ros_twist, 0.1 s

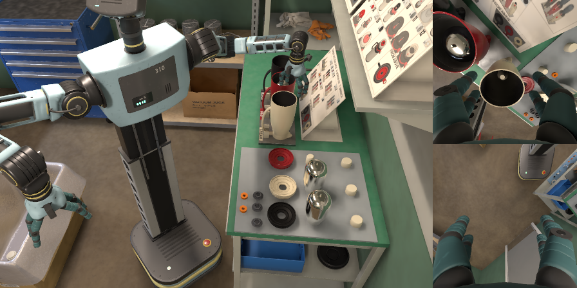R 380 -418 496, 0 0 -100, 0 100 0, 112, tips 19 -66 131, 19 66 131, -19 66 131, -19 -66 131. L 158 622 288, -1 1 -100, 100 4 -1, 89, tips 18 53 132, 19 -53 131, -19 -52 131, -19 52 131. Base. Camera 1029 -362 1284, -58 38 -72, 58 81 -4

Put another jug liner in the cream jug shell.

right_twist: {linear: {x: 0.000, y: 0.000, z: 0.000}, angular: {x: 0.00, y: 0.00, z: 0.00}}
right_gripper: {position: 0.112}
right_thumb: {thumb_x: 0.000, thumb_y: 0.000, thumb_z: 0.000}
right_index: {index_x: 0.000, index_y: 0.000, index_z: 0.000}
right_middle: {middle_x: 0.000, middle_y: 0.000, middle_z: 0.000}
right_ring: {ring_x: 0.000, ring_y: 0.000, ring_z: 0.000}
left_twist: {linear: {x: 0.240, y: -0.121, z: -0.008}, angular: {x: -0.02, y: 0.01, z: 0.18}}
left_gripper: {position: 0.090}
left_thumb: {thumb_x: 0.000, thumb_y: 0.000, thumb_z: 0.000}
left_index: {index_x: 0.000, index_y: 0.000, index_z: 0.000}
left_middle: {middle_x: 0.000, middle_y: 0.000, middle_z: 0.000}
left_ring: {ring_x: 0.000, ring_y: 0.000, ring_z: 0.000}
cmd_vel: {linear: {x: 0.000, y: 0.000}, angular: {z: 0.00}}
